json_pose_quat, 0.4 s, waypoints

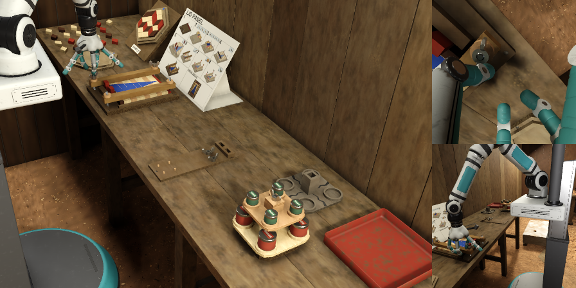R 388 403 891, -1 0 -100, 10 100 0, 44, tips 0 -31 147, 111 -36 131, 17 24 147, -18 24 147, -113 -37 129. Base. Camera -96 -1494 1827, 41 72 -56, 88 -47 5
{"arm": {"position": [0.388, 0.403, 0.891], "rotation": [0.003, -0.048, -0.999, 0.002], "gripper": 0.044, "thumb": [0.000, -0.031, 0.147], "index": [0.111, -0.036, 0.131], "middle": [0.017, 0.024, 0.147], "ring": [-0.018, 0.024, 0.147], "little": [-0.113, -0.037, 0.129]}, "base": [0.000, 0.000, 0.000]}

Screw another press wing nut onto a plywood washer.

{"arm": {"position": [0.387, 0.364, 0.890], "rotation": [-0.001, -0.046, -0.999, 0.000], "thumb": [0.000, -0.030, 0.147], "index": [0.114, -0.036, 0.128]}}
